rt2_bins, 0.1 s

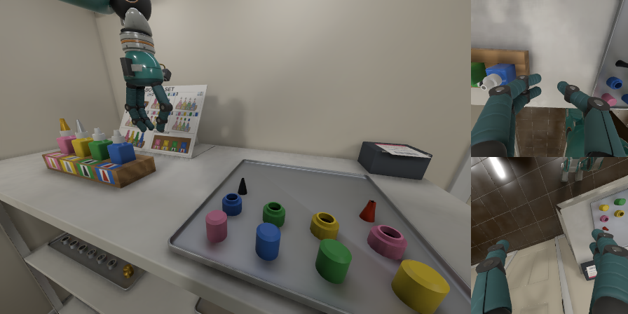R 398 -317 368, 1 0 -100, 0 100 0, 126, tips 0 -75 146, 12 74 147, -12 74 147. L 353 454 151, 1 0 -100, 31 -95 0, 25, tips 0 21 146, 12 -21 147, -12 -21 147. Base. Head 39 20. Camera 180 58 208, 73 59 -34, 63 -78 0

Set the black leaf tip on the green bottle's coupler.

0 128 128 128 128 128 128 0 128 128 128 128 128 128 128 128 128 135 111 124 128 128 128 204 128 128 128 128 128 128 128 128 128 128 128 128 128 128
